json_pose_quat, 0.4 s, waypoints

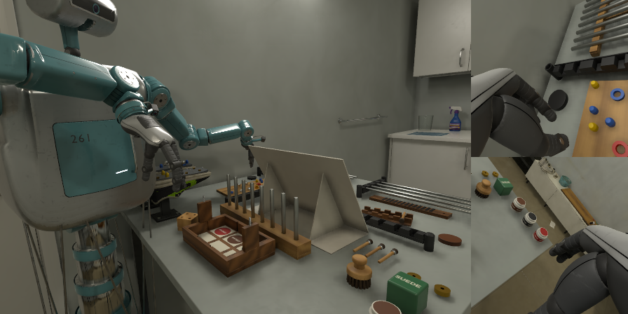R 409 -5 274, 0 0 -100, 100 0 0, 96, tips 15 -12 123, 21 106 124, 4 106 125. L 61 798 116, 0 0 -100, 51 -86 0, 11, tips 15 -28 124, 15 -65 125, 6 -44 74. Base. Camera 874 -324 416, -62 76 -18, 78 63 -4
{"right": {"position": [0.409, -0.005, 0.274], "rotation": [0.000, -0.707, -0.707, 0.000], "gripper": 0.096, "thumb": [0.015, -0.012, 0.123], "index": [0.021, 0.106, 0.124], "middle": [0.004, 0.106, 0.125]}, "left": {"position": [0.061, 0.798, 0.116], "rotation": [0.002, 0.964, 0.265, -0.001], "gripper": 0.011, "thumb": [0.015, -0.028, 0.124], "index": [0.015, -0.065, 0.125], "middle": [0.006, -0.044, 0.074]}, "base": [0.000, 0.000, 0.000]}

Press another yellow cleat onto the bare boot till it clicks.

{"left": {"position": [0.073, 0.823, 0.056], "rotation": [-0.001, 0.947, 0.322, 0.000]}}
